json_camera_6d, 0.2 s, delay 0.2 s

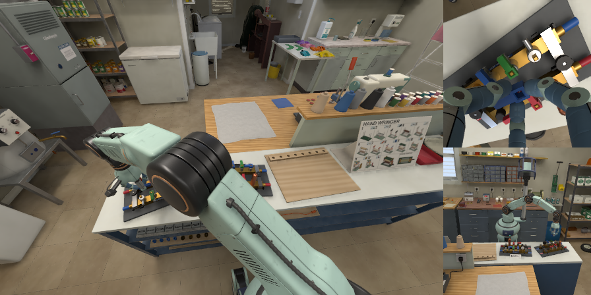R -332 158 610, 0 68 73, -75 -49 46, 17, tips 0 -15 146, 14 9 146, -15 9 147. Base. Head -6 47. Camera 715, 0 -68 -73
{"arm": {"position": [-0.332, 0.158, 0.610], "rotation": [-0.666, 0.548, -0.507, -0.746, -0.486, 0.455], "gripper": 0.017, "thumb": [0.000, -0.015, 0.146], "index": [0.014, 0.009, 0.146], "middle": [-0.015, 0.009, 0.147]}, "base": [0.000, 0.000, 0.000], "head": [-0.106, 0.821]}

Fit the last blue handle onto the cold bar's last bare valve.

{"arm": {"position": [-0.362, 0.199, 0.642], "rotation": [-0.605, 0.584, -0.541, -0.796, -0.442, 0.414], "gripper": 0.002, "thumb": [0.000, -0.011, 0.145], "index": [0.008, 0.005, 0.143], "middle": [-0.008, 0.004, 0.143]}, "base": [0.000, 0.000, 0.000], "head": [-0.108, 0.821]}
